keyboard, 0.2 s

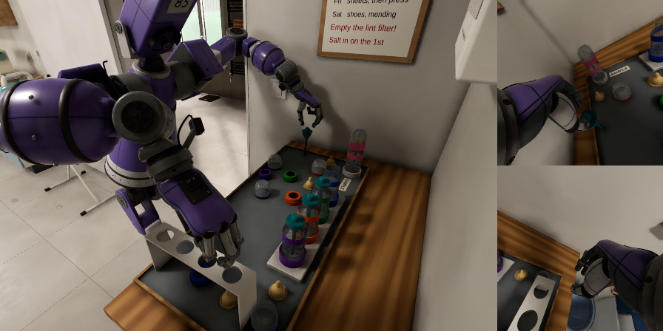R -59 332 287, 0 100 0, 74 0 -68, 28, tips 15 26 124, 24 68 125, 6 68 125, -10 40 66. L 234 431 1010, 0 100 0, -95 0 31, 31, tips 15 -24 125, 24 -70 126, 6 -70 125, -10 -41 66. Base. Camera 1477, -1 53 85, 100 2 0

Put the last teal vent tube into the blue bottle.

R> x1 L> a1 f9 w1 x1 index 0 1 0 middle 0 1 0
